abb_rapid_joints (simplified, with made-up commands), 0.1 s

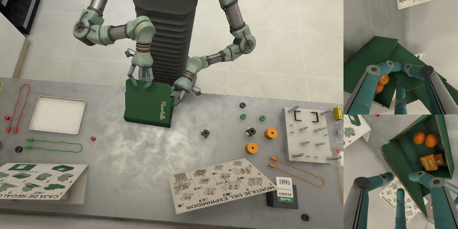R joints 71 18 -71 119 86 -136 11, 546 -35 264, 67 1 -74, -39 86 -33, 37, tips 0 -26 147, 23 13 147, -23 13 147. L joints 32 41 -67 111 -12 -49 -55, 570 117 120, 90 -35 -26, 41 46 79, 1, tips 0 6 145, 7 -3 142, -10 -6 147. Torso joints 496. Base. Camera 950 150 1149, -30 -3 -95, -16 99 2
T_ROB_R: MoveAbsJ [71.2,18.4,-71.4,118.7,86.5,-136.2,11.3], v10, fine, tool0;
T_ROB_R: g_MoveTo 36.9;
T_ROB_R: Set_thumb [0.0,-26.5,146.7];
T_ROB_R: Set_index [23.1,13.4,147.0];
T_ROB_R: Set_middle [-22.8,12.8,147.1];
T_ROB_L: MoveAbsJ [32.2,40.8,-66.9,111.3,-12.5,-49.4,-54.6], v10, fine, tool0;
T_ROB_L: g_MoveTo 0.6;
T_ROB_L: Set_thumb [0.0,6.5,145.1];
T_ROB_L: Set_index [6.7,-2.8,142.4];
T_ROB_L: Set_middle [-9.7,-5.6,147.3];
Set_torso [495.6];
Set_base [0.0,0.0,0.0];

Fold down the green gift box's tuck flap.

T_ROB_R: MoveAbsJ [65.0,18.2,-70.9,115.4,71.0,-128.5,1.4], v300, fine, tool0;
T_ROB_R: g_MoveTo 26.6;
T_ROB_R: Set_thumb [0.0,-22.1,146.7];
T_ROB_R: Set_index [18.6,10.5,146.9];
T_ROB_R: Set_middle [-17.4,10.3,147.1];
T_ROB_L: MoveAbsJ [32.2,40.9,-67.1,111.2,-12.5,-49.3,-54.7], v20, fine, tool0;
T_ROB_L: g_MoveTo 0.0;
T_ROB_L: Set_thumb [-1.0,-4.7,139.2];
T_ROB_L: Set_index [-2.1,1.1,136.9];
T_ROB_L: Set_middle [8.7,5.1,135.4];
Set_base [0.1,-0.1,0.0];
